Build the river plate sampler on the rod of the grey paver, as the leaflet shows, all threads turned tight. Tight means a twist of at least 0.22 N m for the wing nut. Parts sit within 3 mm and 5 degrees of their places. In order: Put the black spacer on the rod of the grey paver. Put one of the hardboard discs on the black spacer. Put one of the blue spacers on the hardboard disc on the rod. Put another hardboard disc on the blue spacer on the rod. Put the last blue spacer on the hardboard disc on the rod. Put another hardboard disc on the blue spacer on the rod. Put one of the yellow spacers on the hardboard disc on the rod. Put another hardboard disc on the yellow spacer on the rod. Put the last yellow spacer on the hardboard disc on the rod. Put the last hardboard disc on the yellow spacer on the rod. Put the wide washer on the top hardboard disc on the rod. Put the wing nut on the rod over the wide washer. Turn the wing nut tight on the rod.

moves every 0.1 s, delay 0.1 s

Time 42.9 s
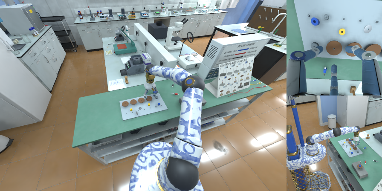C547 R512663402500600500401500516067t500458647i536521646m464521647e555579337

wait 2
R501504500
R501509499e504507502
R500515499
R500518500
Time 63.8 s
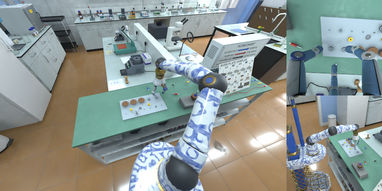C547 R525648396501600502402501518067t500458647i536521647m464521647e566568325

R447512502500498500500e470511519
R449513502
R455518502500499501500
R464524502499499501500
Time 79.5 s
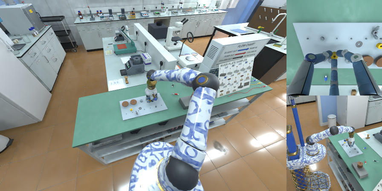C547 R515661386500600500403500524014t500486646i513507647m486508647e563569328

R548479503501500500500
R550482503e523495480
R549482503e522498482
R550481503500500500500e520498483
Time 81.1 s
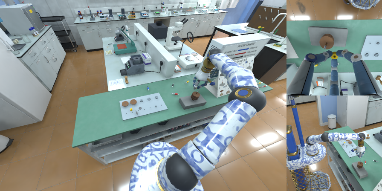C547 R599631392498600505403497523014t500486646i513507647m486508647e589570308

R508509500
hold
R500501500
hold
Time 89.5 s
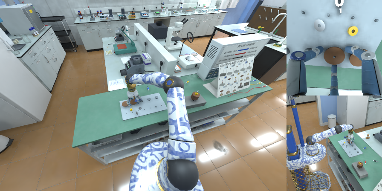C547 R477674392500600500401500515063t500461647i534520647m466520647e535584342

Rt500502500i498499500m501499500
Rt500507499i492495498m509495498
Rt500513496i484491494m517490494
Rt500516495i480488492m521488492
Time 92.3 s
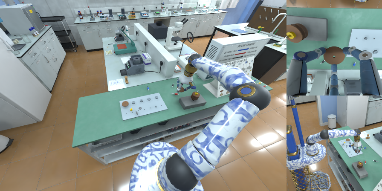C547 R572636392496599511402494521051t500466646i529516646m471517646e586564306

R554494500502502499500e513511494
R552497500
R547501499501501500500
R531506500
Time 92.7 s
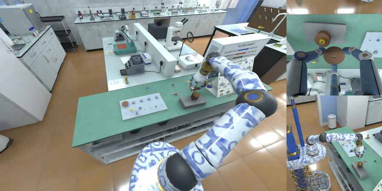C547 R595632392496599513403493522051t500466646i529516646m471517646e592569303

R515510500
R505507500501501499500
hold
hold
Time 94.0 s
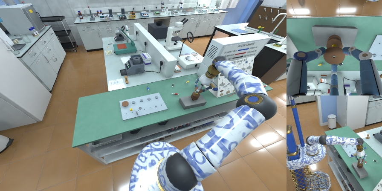C547 R604638392497599515403493523051t500466646i529516646m471517646e595572302

hold
hold
hold
hold
R500505499
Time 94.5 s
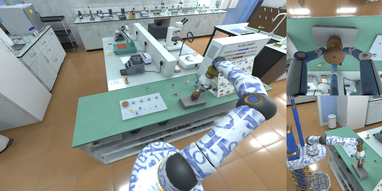C547 R604638392497599515403493523051t500466646i529517646m471517646e595572302

R500511499
R500515499
R500515499
R500512500
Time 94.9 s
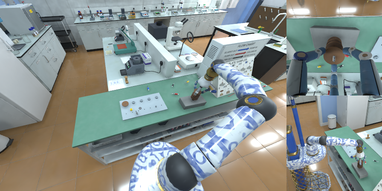C547 R604643392497599515403493524051t500466646i529517646m470517646e596574302

R500508500i489492496
R500504500
hold
hold
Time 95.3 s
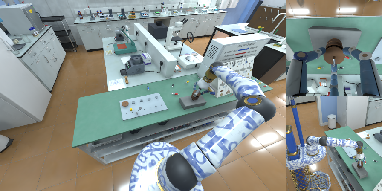C547 R604646392497599515403493524051t500466646i529517646m470517647e596575303

Rt500507498i492494497m511495496
R500499500t500502499i497498499m504498499
R500498500t500499500i500501500m499500500
R500497500t500499500i501501500m499500500
R500496500t500498500i501501500m498501500
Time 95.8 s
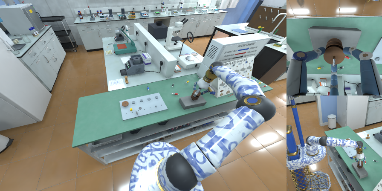C547 R604646392497599515403493524054t500465646i530518646m469517647e596575303

R499494500t500498500i502501500m498501500
R499493500t500496500i504502500m496503500
R500494500i504502500
R500496500
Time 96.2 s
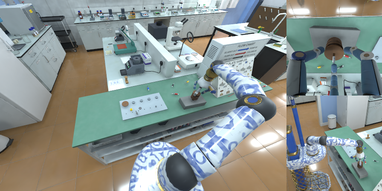C547 R604643392497599515403493524061t500461646i533519646m466519647e596574303

Rt500498501i502501500
hold
hold
R501492500t500506500i495497500m505497500
R498484499t500511500i491494500m510494500e499496499
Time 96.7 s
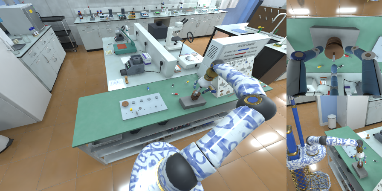C547 R604643392497599515403493524066t500459647i535521646m465520647e596573303

R487477498499499500500t500512500i490494500m511494500e496491498
R475475497t500512500i490494500m511494500
R460485495499499500500t500504499i496497499m505497499
R450498493498498500500t500512496i486492495m514492494
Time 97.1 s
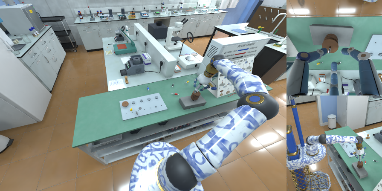C547 R599634391497599514403494523041t500472647i525515646m475514647e593570301

R446506493498498500500t500502500i498499500m502499500
R446510493499498500500t500506499i494496498m507496498e489490501
R447511492499498500500t500496502i504502503m496502503e490493504
R447511492498498500500t500497501
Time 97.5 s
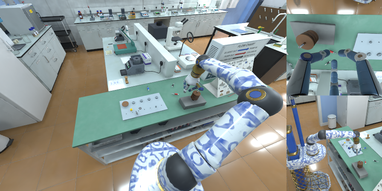C547 R576636388498599512402495520025t500479646i518510645m483510645e588562301

R446510493498497500500
R446511493498497501500
R447511493498498501500m499501500
R447511493498498500500e483498515
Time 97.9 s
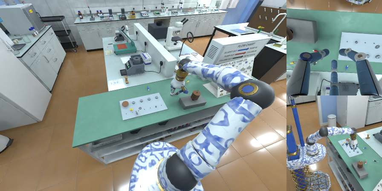C547 R553641385498600509402497517031t500476646i521512647m480511647e581559305

R446511492498498500500e483500517
R447511492498498500500e481501518
R447511492499498500500
R447511493499498501500
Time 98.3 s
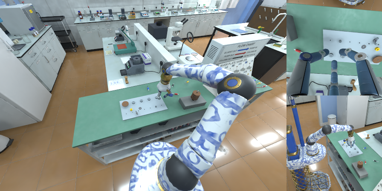C547 R530646381499600507401498514031t500476646i521512647m480512647e573558312

R447511492498498501500
R447511492498498500500e473507522
R446511492498498500500e472509522
R447511492499498500500e469510521
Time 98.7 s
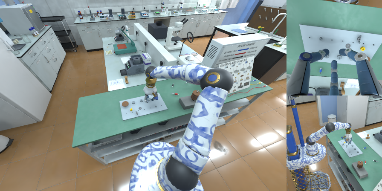C547 R507651378499600504401499512032t500476646i521512647m479512647e561560321

R447511492499498500500e467511519
R448512492499498500500e466513519
R454518493499498500500
R463524495499498500500
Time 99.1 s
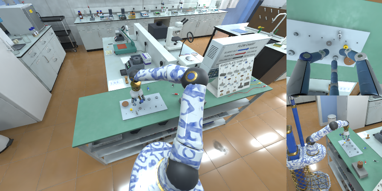C547 R484656374500600502400500509032t500476646i521512647m479512647e547565330

R479523497499498500500
R493518498
R499509499
hold
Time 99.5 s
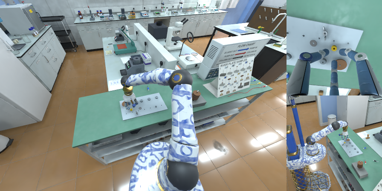C547 R474665373500600500400500507032t500476646i521512647m479512647e538571335

hold
hold
R501500500
hold
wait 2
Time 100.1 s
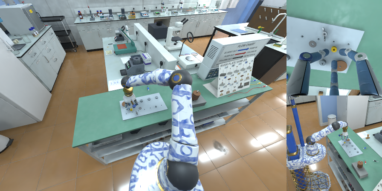C547 R474666373500600500400500507032t500476646i521512647m479512647e538571336

R500505500
R501512500
R501517500
R501519500
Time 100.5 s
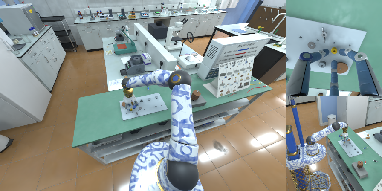C547 R474670373500600500400500507032t500476646i521512647m479512647e538572336

R500515500
R500510499
hold
R500501500
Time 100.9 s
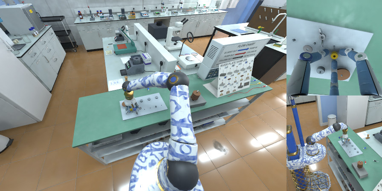C547 R474675373500600500400500507031t500476646i520511647m479512647e537575338

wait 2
Rt500502500i498499500m502498500
Rt500505500i496498500m504497500
Rm504497500
Rt500505500i495498500m505498500
Rt500505500i495497500m505498500
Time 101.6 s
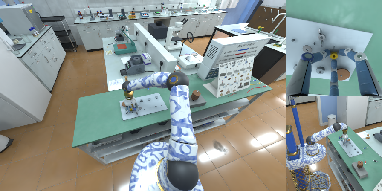C547 R474675373500600500400500507026t500480646i520511647m482510647e537575338

Rt500505500i494497499m505498500
Rt500505500i493497499m505497500
R501502501t500505500i493497499m505497500
Rt500501500i497499499m502499499
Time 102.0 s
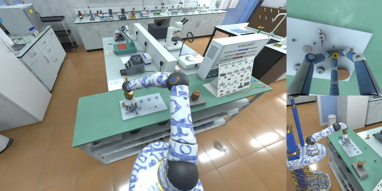C547 R474675373500600500400500507016t500486647i517510647m487508647e537575338

Rt500503498i492496496m506496496
Rt500507496i488493494m510494494
Rt500508496i487493494m510494494
R501500501i488493494
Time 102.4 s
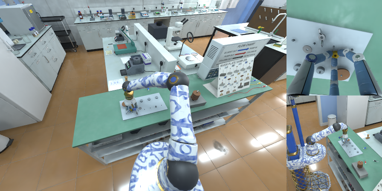C547 R474675373500600500400500507014t500487646i516509647m489506646e537575338

R501497501
R500490500m510496495
R500479499e505493496
R503470500
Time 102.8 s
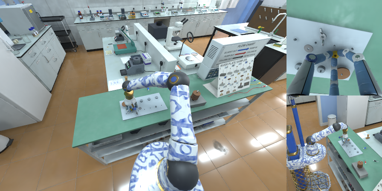C547 R474673373500600500400500507013t500487646i516509647m489506646e537574337

R514465503
R527464505500501500500
R539472506500502500500
R547482507500502500500
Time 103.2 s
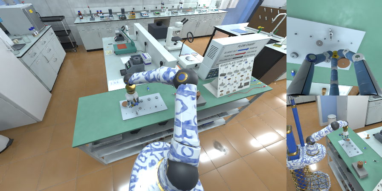C547 R480659374500600501400500507013t500487646i516509647m489506646e544567332

R551487508500502500500e534491484
R552487508500502500500e534494483
R552487508500502500500e530494482
R552487508500502500500e528494481
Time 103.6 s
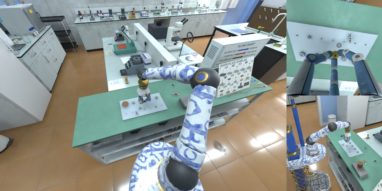C547 R501652377499600501401499510013t500487646i516509647m489506646e558562324

R551487507500502500500e526495482
R551487507501502500500e524496482
R552487508501502499500e521497482
R552487508500502499500e519499484
